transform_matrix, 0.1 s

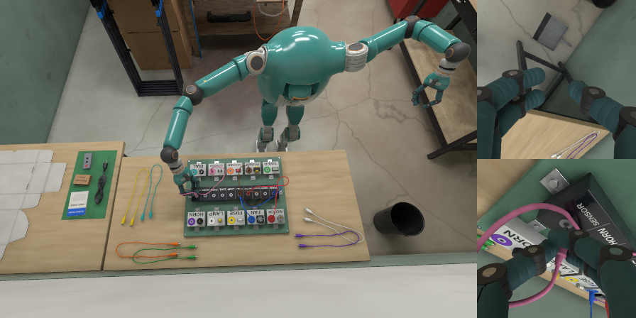R 620 -547 900, 48 27 -83, -74 63 -22, 0, tips 0 -6 144, 12 0 145, -12 15 148. L 277 542 1063, 33 -1 -94, 82 51 28, 21, tips 0 19 146, 12 -18 147, -12 -18 147. Base. Camera 885 -334 1951, -38 1 -93, 4 100 -1
right matrix: -0.464 -0.742 0.484 0.620 -0.726 0.632 0.272 -0.547 -0.508 -0.225 -0.832 0.900; gripper: 0.000; thumb: 0.000 -0.006 0.144; index: 0.012 0.000 0.145; middle: -0.012 0.015 0.148
left matrix: -0.473 0.815 0.335 0.277 0.862 0.506 -0.015 0.542 -0.182 0.282 -0.942 1.063; gripper: 0.021; thumb: 0.000 0.019 0.146; index: 0.012 -0.018 0.147; middle: -0.012 -0.018 0.147
base: 0.000 0.000 0.000

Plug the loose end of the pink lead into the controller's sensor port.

right matrix: -0.464 -0.742 0.483 0.620 -0.726 0.631 0.272 -0.547 -0.507 -0.225 -0.832 0.894; thumb: 0.000 0.001 0.141; index: 0.012 -0.003 0.143; middle: -0.012 0.003 0.143
left index: 0.012 -0.019 0.147
